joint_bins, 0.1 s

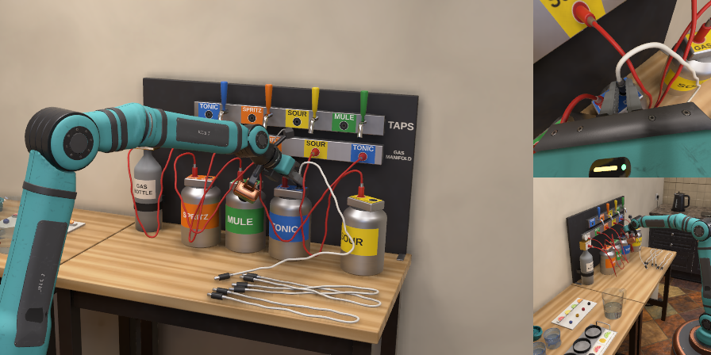R joints 41 11 91 -12 25 -166, 713 -601 1007, 54 -59 -59, -73 -68 1, 14. Camera -1212 -557 1493, 97 2 -24, 3 -100 3

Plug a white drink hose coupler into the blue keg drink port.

128 129 128 128 127 128 0
